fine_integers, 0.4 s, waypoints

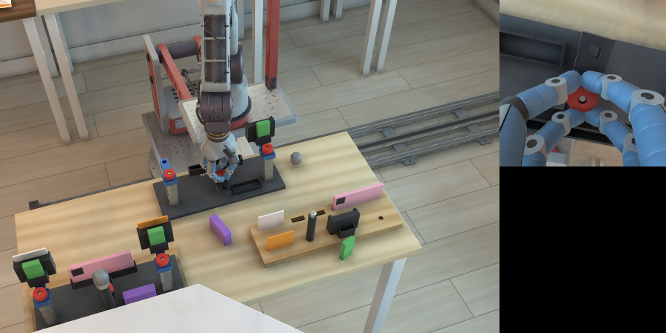R 629 -117 82, 0 0 -100, 23 -97 0, 0, tips 19 -8 145, 18 6 145, -18 6 146, -18 -3 145. Base. Camera 1684 -418 1311, -63 23 -74, 35 94 0
62868,-11669,8169,31190,3587,-66,0,1931,-779,14496,1842,600,14512,-1842,586,14599,-1842,-299,14526,0,0,0

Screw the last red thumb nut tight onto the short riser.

62870,-11740,8156,31200,3480,-12,0,1792,-208,14270,1842,-526,14015,-1842,-816,13879,-1842,737,13907,2,-4,8
